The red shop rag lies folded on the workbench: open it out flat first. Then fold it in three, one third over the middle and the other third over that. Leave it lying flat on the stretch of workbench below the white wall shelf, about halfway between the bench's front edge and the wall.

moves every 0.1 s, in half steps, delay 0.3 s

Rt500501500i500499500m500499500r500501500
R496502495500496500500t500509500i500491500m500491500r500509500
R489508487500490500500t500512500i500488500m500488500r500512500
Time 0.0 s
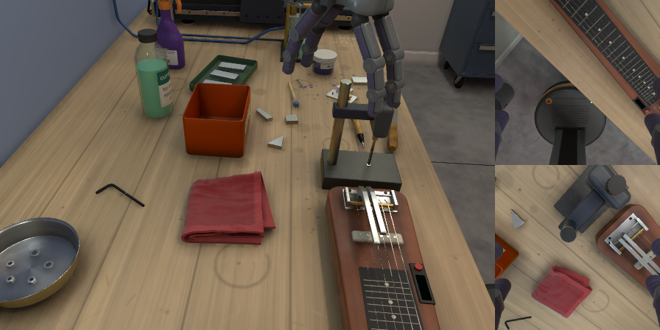C539 R537570396500600500564500423152t522413676i522587676m478587676r478413676e610465462 L568556276500600500436500577151t522588676i522412676m478412676r478588676e667504240

R477514478500482500500t500511500i500489500m500489500r500511500 L500500500
R468520471500474500500t500507499i500490499m500490499r500510499
R465522466500470500500t500505500i500489500m500489500r500511500
R464522464500470500500t500505500i500489500m500489500r500511500
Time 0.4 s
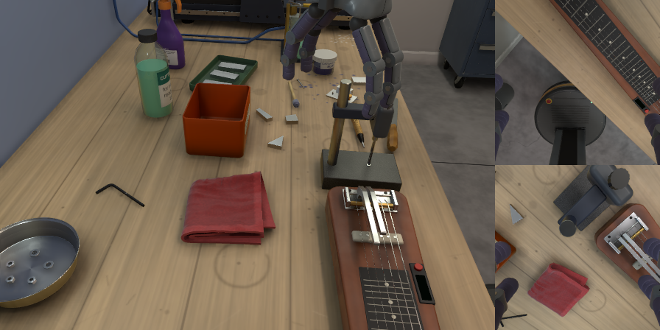C539 R535572394500600500568500427135t522423676i522577676m478577676r478423676e608466461 L568556277500600500436500577151t522588676i522412676m478412676r478588676e667504240

R472518470498474501500t500507500i500488500m500488500r500512500
R480514479499482503500t500508500i500489500m500489500r500511500
R490506489501490502500t500508500i500489500m500489500r500511500
R498502494t500508500i500488500m500488500r500512500
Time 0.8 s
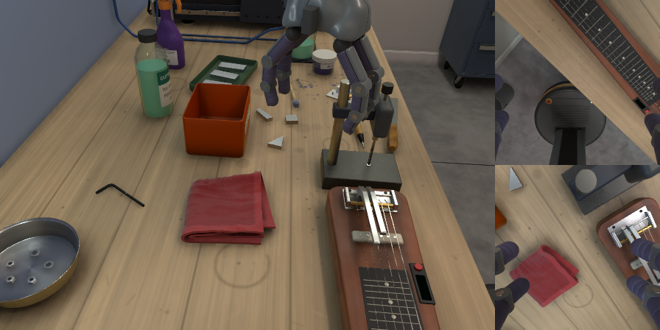C539 R526577386501600500584499446111t522432676i522562676m478562676r478438676e594474459 L568556276500600500436500577151t522588676i522412676m478412676r478588676e667504240

Rt500509500i500488500m500488500r500512500
Rt500509500i500488500m500488500r500512500
Rt500509500i500488500m500488500r500512500
Rt500510500i500488500m500488500r500512500 E506496
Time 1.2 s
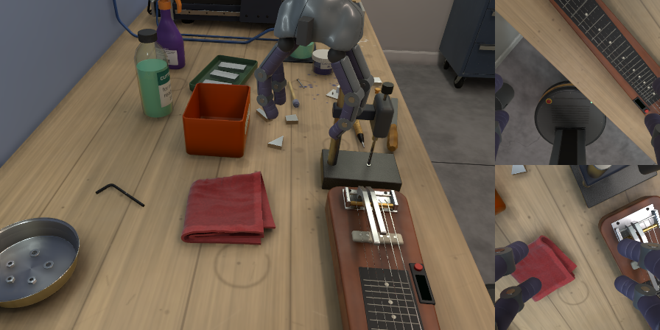C539 R525578384500600500587500450085t522443676i522547676m478547676r478453676e591475458 L568556277500600500436500577151t522588676i522412676m478412676r478588676e667504240

Rt500512500i500495500m500495500r500505500 E527480
Rt500512500i500495500m500495500r500505500 E557457
Rt500512500 E582438
Rt500501500i500494499m500494499r500506499 E589433
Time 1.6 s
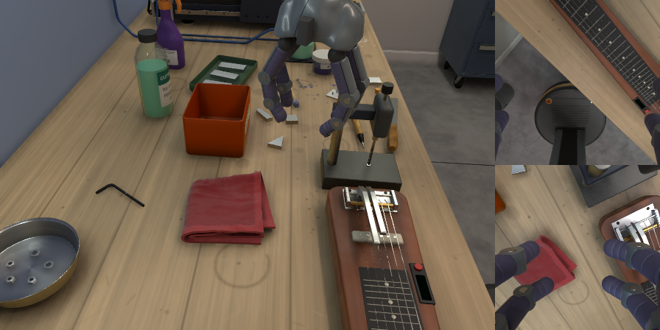C539 R525578384500600500587500450062t522454676i522535676m478535676r478465676e592475458 L568556277500600500436500577151t522588676i522412676m478412676r478588676e667504240

Rt500501500i500494499m500494499r500506499 E573445
Rt500501499i500495499m500495499r500505499
hold
hold
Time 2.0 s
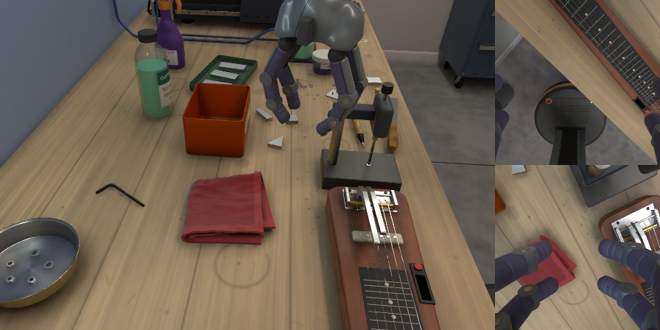C539 R525578384500600500586500450047t522463676i522529676m478529676r478471676e592475458 L568556277500600500436500577151t522588676i522412676m478412676r478588676e667504240

Rt500501500
hold
Rt500501500
hold
Rt500502501i500505501m500505501r500495501
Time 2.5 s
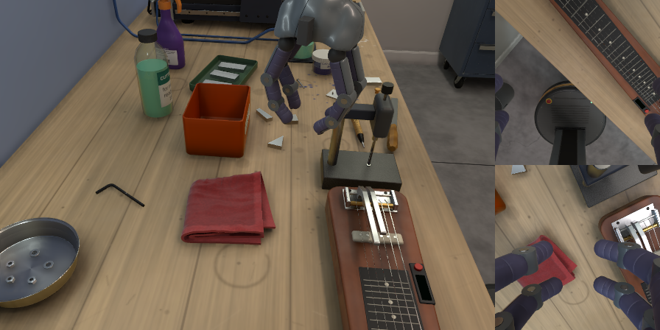C539 R525578384500600500586500450041t522467675i522527675m478527675r478473675e592475458 L568556277500600500436500577151t522588676i522412676m478412676r478588676e667504240

R498500504
R493502507498498500500e501510508
R489504511498498502500e500520516
R484506516498496502500e500526518
R482510520498494502500e498534520
R477514522498494502500e498540522
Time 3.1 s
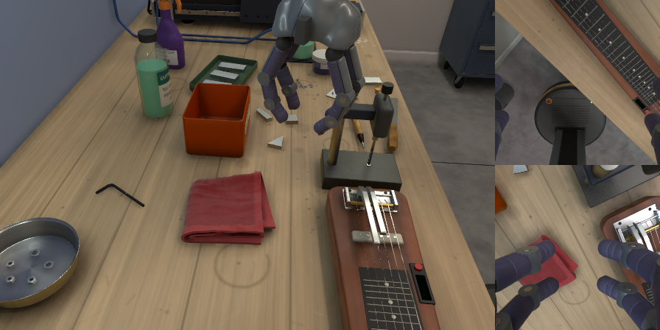C539 R523578385500600499587500451044t522468676i522531676m478531676r478469676e592478460 L568556276500600500436500577151t522588676i522412676m478412676r478588676e667504240

R476518519498494502500e494548521
R476524519498492500500e492554521
R474528517498488500500e490558519
R476532513498486500500e488562515
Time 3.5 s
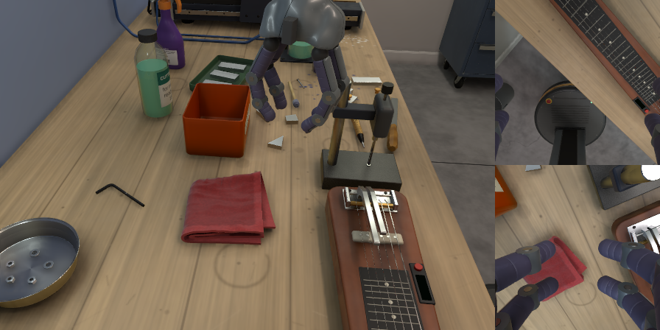C539 R519581389499600497589500454044t522469676i522531676m478531676r478468676e591484463 L568556277500600500436500577151t522588676i522412676m478412676r478588676e667504240

R477536505498486500500e483568508
R478538500500484500500e480568502
R477540491500482500500e478562496
R480540484502482500500e475560489
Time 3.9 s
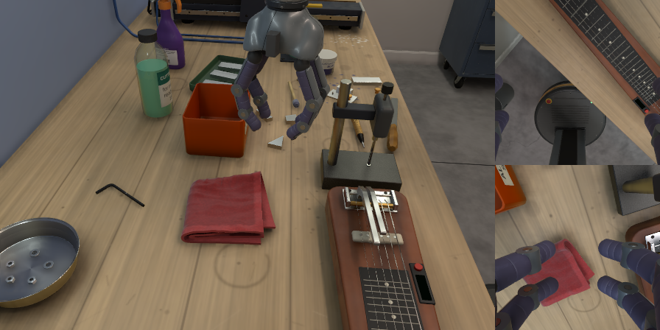C539 R513589393500600495593498464044t522469676i522531676m478531676r478468676e588501468 L568556277500600500436500577151t522588676i522412676m478412676r478588676e667504240

R482538478502482500500e474556485
R483532474502482502500e474548481
R483530472504480502500
R485526470504482502500
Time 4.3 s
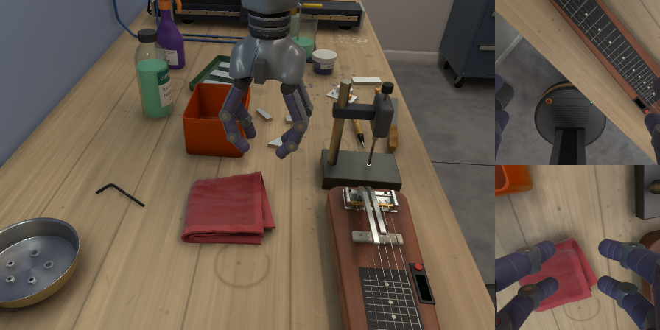C539 R508598390501600495597498478044t522469676i522532676m478532676r478468676e583514466 L568556277500600500436500577151t522588676i522412676m478412676r478588676e667503240

R487520470504484502500
R489516473504486502500e478524477
R491512477504488500500e482514480
R494506479502490500500
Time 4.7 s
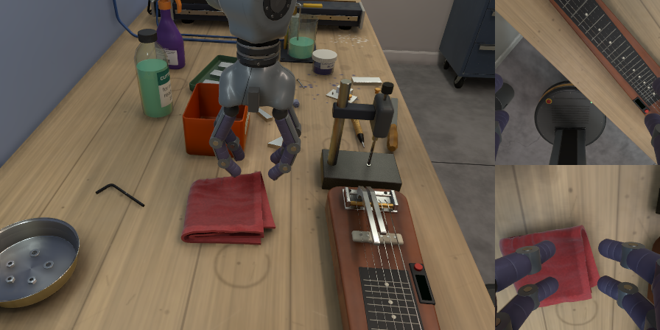C539 R505603384501600498599499490044t522469676i522532676m478532676r478468676e578522462 L568556277500600500436500577151t522588676i522412676m478412676r478588676e667504240

R495504487502494502500
R499502494
R500500498500498500500
hold
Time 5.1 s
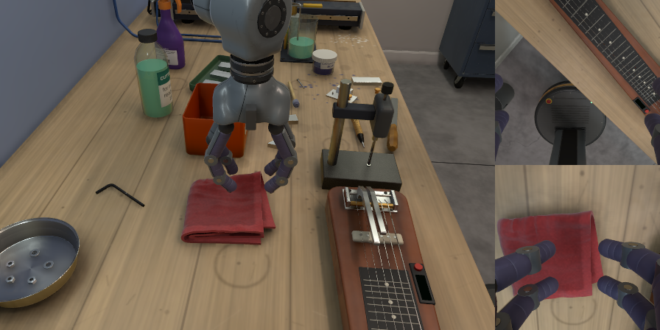C539 R503606379500600500600500499044t522469676i522532676m478532676r478468676e574527457 L568556276500600500436500577151t522588676i522412676m478412676r478588676e667503240

hold
R502516500
R502534500500502502500
R502542500
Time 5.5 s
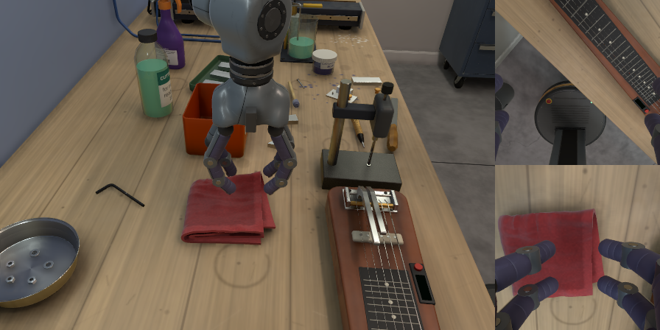C539 R503606379500600500600500500044t522469676i522532676m478532676r478468676e574527456 L568556277500600500436500577151t522588676i522412676m478412676r478588676e667503240

R502540496500502500500
R514528479500504500500
R525514459500506500500
R535504440500506500500
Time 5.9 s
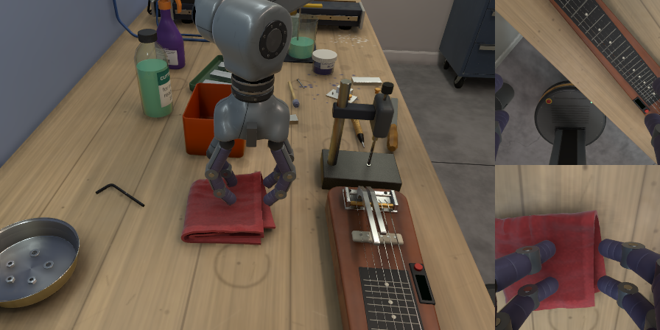C539 R503614379500600500600500499044t522469676i522532676m478532676r478468676e574529456 L568556277500600500436500577151t522588676i522412676m478412676r478588676e667503240

R540500428500508500500
R543498426500510500500
R540500430500508500500
R535500442498506500500
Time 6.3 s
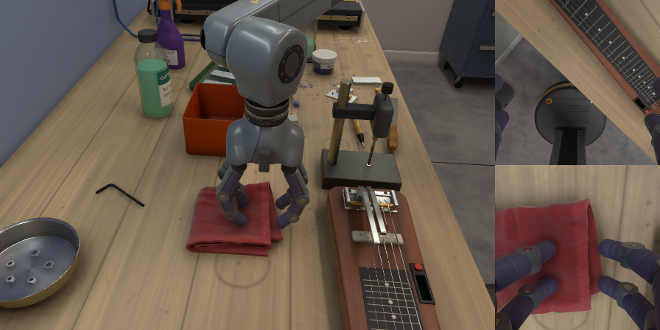C539 R509616368500600500600500494044t522468676i522532676m478532676r478468676e572532453 L568556277500600500436500577151t522588676i522412676m478412676r478588676e667503240

R525498459498504500500
R512498479500502500500
R505500494
hold
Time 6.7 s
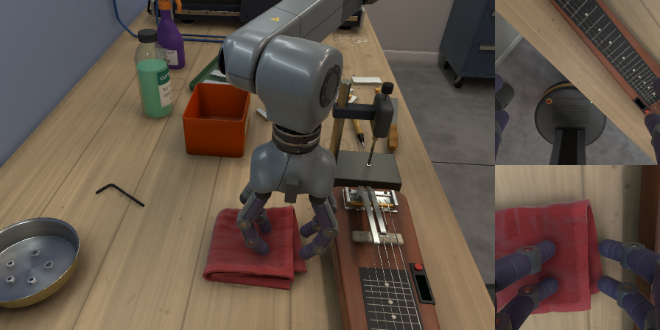C539 R518616353500600500599500488044t522468676i522532676m478532676r478468676e569537446 L568556276500600500436500577151t522588676i522412676m478412676r478588676e667503240

hold
R496500502t500505500i500496500m500496500r500504500
R492500501t500506500i500495500m500495500r500505500
R492500501t500506500i500495500m500495500r500505500
R492500501t500506500i500495500m500495500r500505500
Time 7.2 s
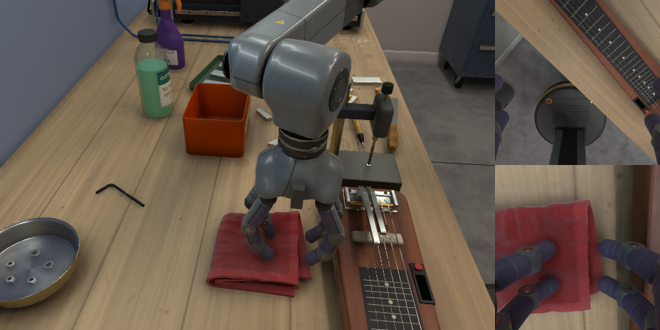C539 R518616353500600500599500488044t522469676i522531676m478531676r478468676e568537446 L568556277500600500436500577151t522588676i522412676m478412676r478588676e667503240

R492500501t500506500i500495500m500495500r500505500
R492500501t500506500i500495500m500495500r500505500
R492498501t500506500i500495500m500495500r500505500
R492498501t500506500i500495500m500495500r500505500
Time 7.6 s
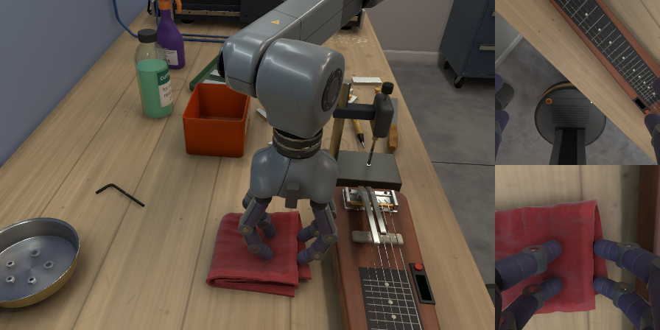C539 R516616353500600500599500488030t522477676i522525676m478525676r478475676e568538445 L568556277500600500436500577151t522588676i522412676m478412676r478588676e667503240

R492500501t500506500i500495500m500495500r500505500
R492500501t500506500i500495500m500495500r500505500
R492500501t500506499i500495500m500495500r500505500
R492500501t500506499i500495500m500495500r500505500
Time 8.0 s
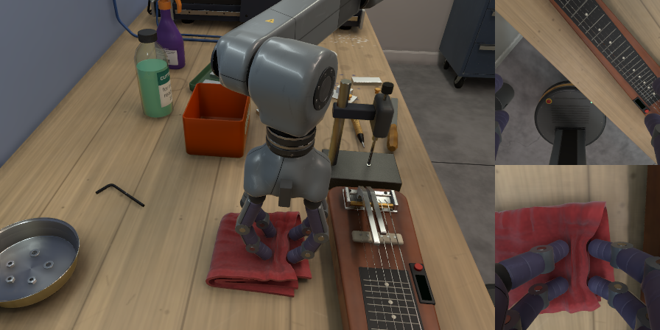C539 R514616353500600500599500488018t522483676i522520676m478520676r478481676e568538444 L568556277500600500436500577151t522588676i522412676m478412676r478588676e667503240

R494498501t500506500i500494500m500495500r500504500
Rt500505500i500494500m500494500r500504500
Rt500506499i500493499m500494499r500505500
Rt500506499i500491498m500493499r500505500
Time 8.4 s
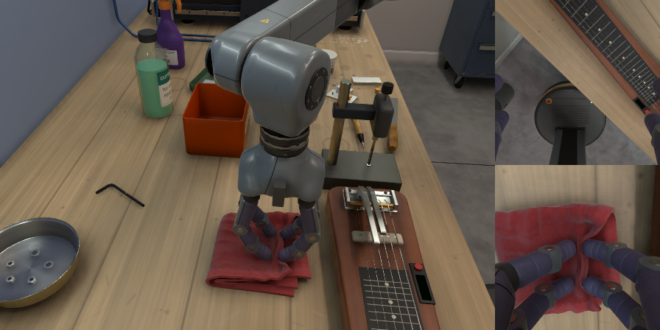C539 R512616354500600500599500488005t522491676i522515676m478514676r478488676e567538444 L568556277500600500436500577151t522588676i522412676m478412676r478588676e667503240

Rt500503499i500496498m500493499r500506500
R494490501500498498500m500493499r500507499
R484476502m500497499r500509499
R468456500500498498500t500506498i500491497m500493497r500507497
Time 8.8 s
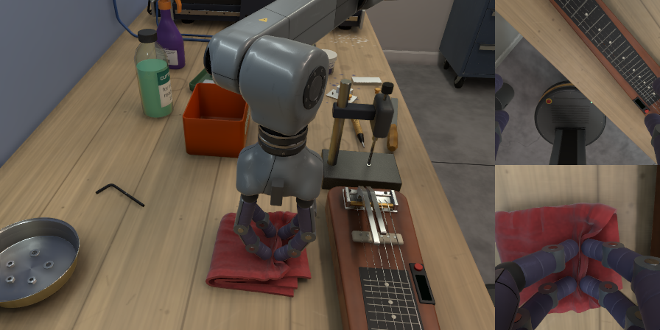C539 R512616354500600500599500488002t522493677i522514678m478511677r478489677e567538444 L568556277500600500436500577151t522588676i522412676m478412676r478588676e667503240

R455440503500496498500t500509496i500486495m500488494r500511494e486488480
R447430504500496496500t500510495i500485494m500486493r500512493
R443426504498496496500t500510496m500486494
R431446504499496494500
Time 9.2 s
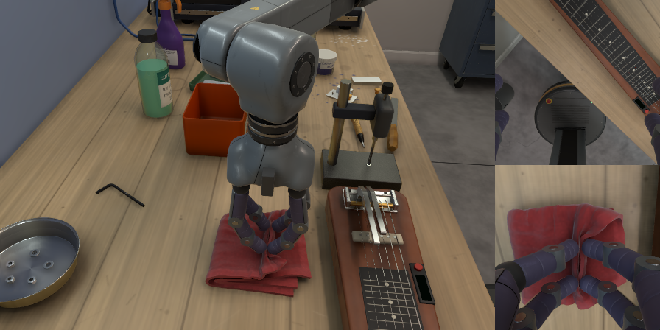C539 R507608354501600500599499490002t522493677i522514678m478511678r478491678e565537441 L568556277500600500436500577151t522588676i522412676m478412676r478588676e667504240

R417472505501498492500
R417502505501500492500
R425528504501500494500
R441544503500500498500
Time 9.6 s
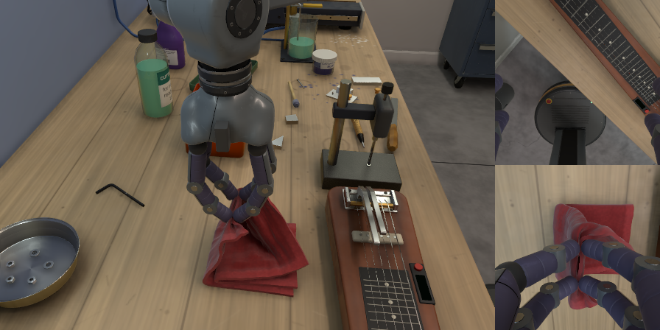C539 R493595355506600499600494493001t522494677i522514677m478510677r478491677e560536430 L568556277500600500436500577151t522588676i522412676m478412676r478588676e667504240

R455552505498500504500
R461556506
R465560504
R472552501500500504500
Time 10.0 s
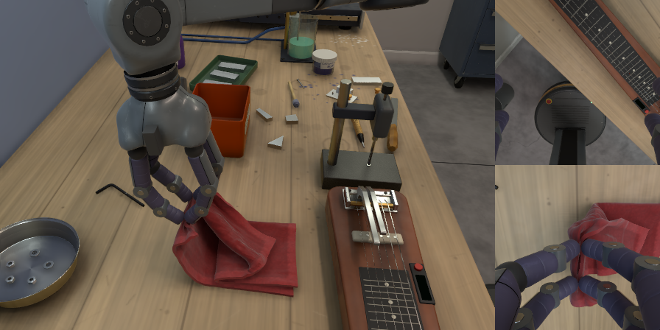C539 R478601356512599499599488493000t522494677i522514677m478510677r478491677e557538417 L568556276500600500436500577151t522588676i522412676m478412676r478588676e667504240

R478540502499500506500
R486524502t500505497i500489496m500491496r500508496
Rt500492499i500501498m500504498r500496498
Rt500481499i500511498m500515499r500484499
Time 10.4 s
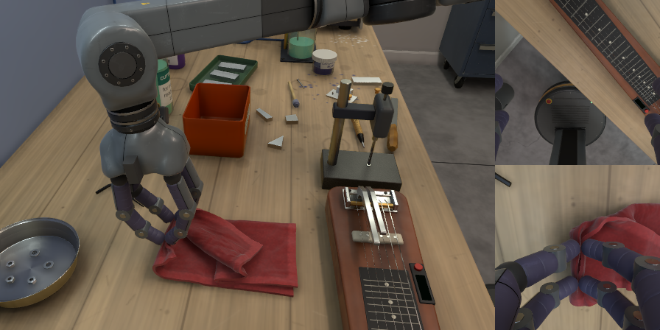C539 R471612357510599498599490493000t522494677i522514677m478510677r478491677e557540411 L568556277500600500436500577151t522588676i522412676m478412676r478588676e667504240

Rt500480499i500515499m500517499r500482499
Rm500514500r500485500
Rt500495500i500506500r500493500
Rm500502500
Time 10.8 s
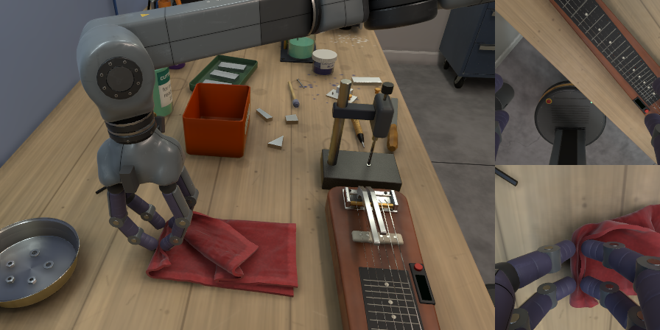C539 R469615357508600497599492493011t522485676i522515676m478514676r478486675e557540409 L568556277500600500436500577151t522588676i522412676m478412676r478588676e667504240

hold
hold
R486504496499500506500t500502500i500499500m500499500r500501500
R471506493500500514500i500498500m500498500r500502500
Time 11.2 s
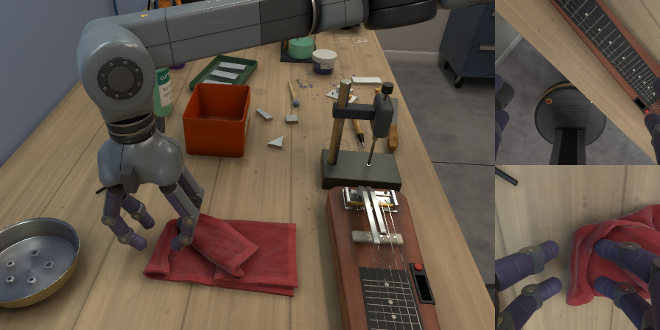C539 R469615357508600497599492493036t522472676i522527676m478528676r478472676e557540409 L568556277500600500436500577151t522588676i522412676m478412676r478588676e667504240

R457504487503500512500t500505498i500493498m500493498r500507498
R451496484503502510500t500495500i500505500m500505500r500496500
R469472486501504512500t500493501i500508501m500507501r500493501
R494448495500506516500t500493501i500508501m500508501
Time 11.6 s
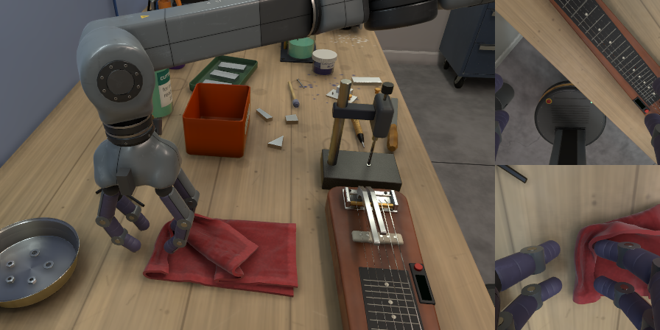C539 R466616356503600497600497493034t522474676i522527676m478527676r478473676e557540409 L568556277500600500436500577151t522588676i522412676m478412676r478588676e667504240

R528446501501512510500t500497500
R567462496500524496500
R588480488499532488500
R596492487501534488500
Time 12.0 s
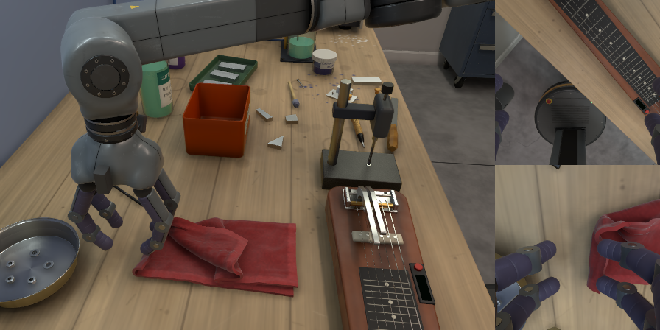C539 R460609354493600499599507489045t522468676i522532676m478531676r478469676e556538411 L568556276500600500436500576151t522588676i522412676m478412676r478588676e667504240

R598502487501534490500
R598512489499534494500
R585516492498530496500
R563512495498522496500
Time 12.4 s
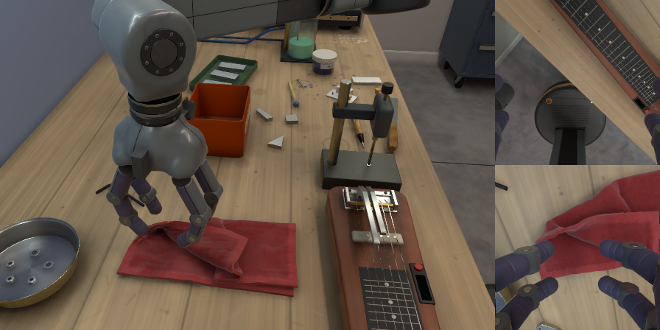C539 R477605352497600500595503469046t522468676i522532676m478532676r478468676e558539422 L568556276500600500436500577151t522588676i522412676m478412676r478588676e667504240

R535508496500514496500
R515504496
hold
hold
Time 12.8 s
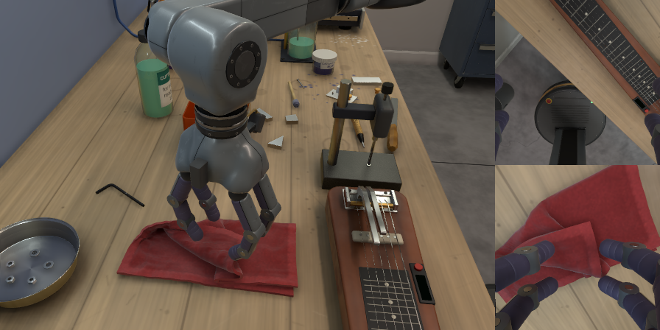C539 R495607350499600500586501449046t522468676i522532676m478532676r478468676e562539432 L568556277500600500436500577151t522588676i522412676m478412676r478588676e667504240

hold
R498502502500492500500
R494506503500484500500
R491510505498476500500
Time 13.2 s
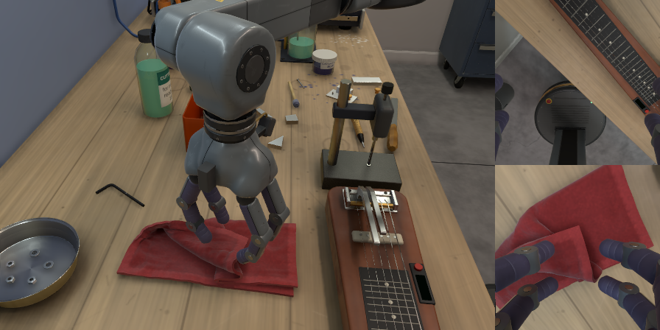C539 R497608350500600501585500447046t522468676i522532676m478532676r478468676e562540433 L568556277500600500436500577151t522588676i522412676m478412676r478588676e667504240

R491512505498472502500
R493516505500476502500
R493520505500482500500
R496528502500490500500
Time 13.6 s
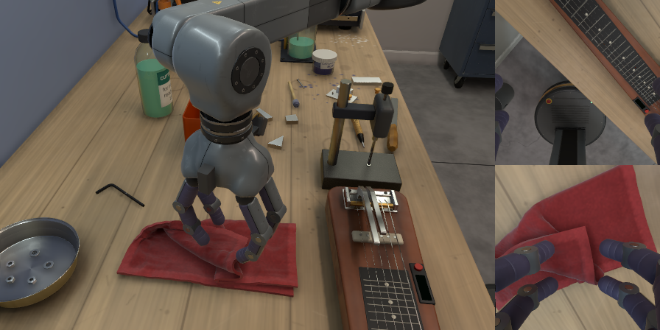C539 R496609350501600500590499457046t522468676i522532676m478532676r478468676e562540432 L568556276500600500436500577151t522588676i522412676m478412676r478588676e667504240

R498532500t500504500i500496500m500496500r500505500
R498520500t500505500i500495500m500495500
R496506502t500505500i500495500m500495500r500505500
R494500503t500505500i500495500m500495500r500505500
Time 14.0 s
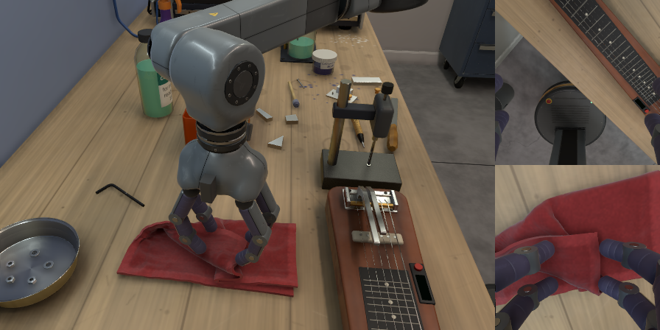C539 R494615351500600500595500470046t522468676i522532676m478532676r478468676e562542432 L568556277500600500436500577151t522588676i522412676m478412676r478588676e667504240

R492500503t500505500i500495500m500495500r500505500
R492500503t500505500i500495500m500495500r500505500
R492500503t500505500i500495500m500495500r500505500
R492500503t500505500i500495500m500495500r500505500
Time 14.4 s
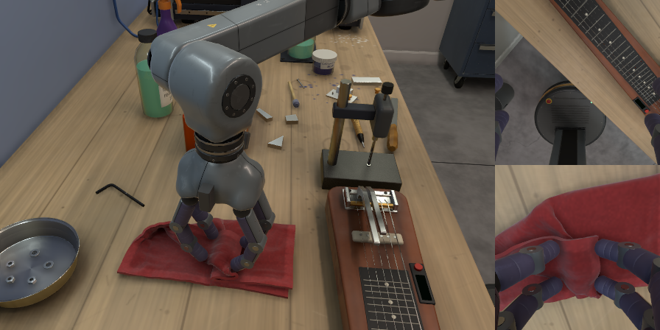C539 R493617352500600500595500470033t522475676i522526676m478527676r478475676e562542431 L568556277500600500436500577151t522588676i522412676m478412676r478588676e667504240

R492500503t500505500i500495500m500495500r500505500
R492500503t500505500i500495500m500495500r500506500
R492500503t500505500i500495500m500494500r500506500
R492500503t500505500i500495500m500494499r500506499
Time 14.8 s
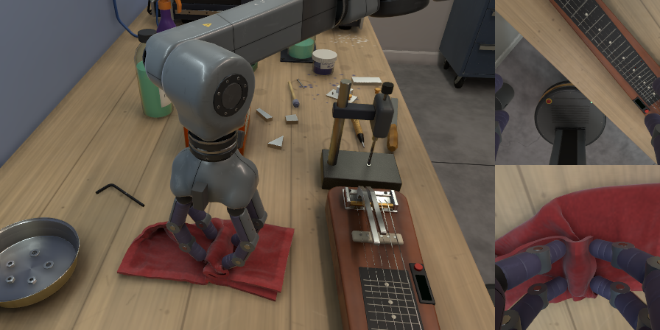C539 R491617352500600500595500470020t522481676i522520676m478522676r478480676e562542430 L568556277500600500436500577151t522588676i522412676m478412676r478588676e667504240

R492500503t500505500i500495500m500493499r500507499
Rt500505500i500494500m500493499r500507499
R498500500t500506499i500494499m500493499
Rt500506499i500493499m500498499r500507499
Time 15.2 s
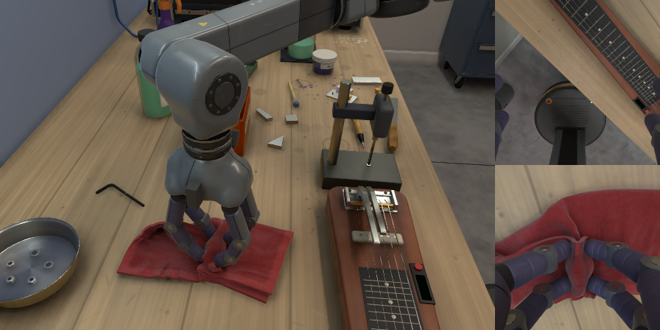C539 R489617353500600500595500470011t522486676i522516676m478519677r478484677e562542430 L568556277500600500436500577151t522588676i522412676m478412676r478588676e667504240

Rt500503499i500495498m500495498r500505498
Rt500506497i500490496m500490496r500509496
R500498500t500509496i500486494m500485495r500513494
R498484504500496500500r500512495
R495464509498492498500
R492440517498488496500
